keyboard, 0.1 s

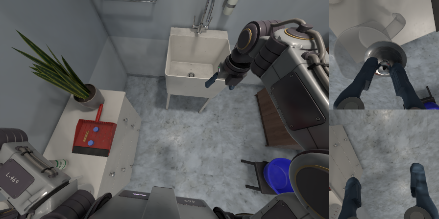R 204 345 232, 0 100 0, 99 0 -11, 72. L -448 565 -186, 0 100 1, 72 -1 69, 19. Base. Camera 1585, 0 93 36, 100 0 0

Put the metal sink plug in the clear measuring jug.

L> s8 x8
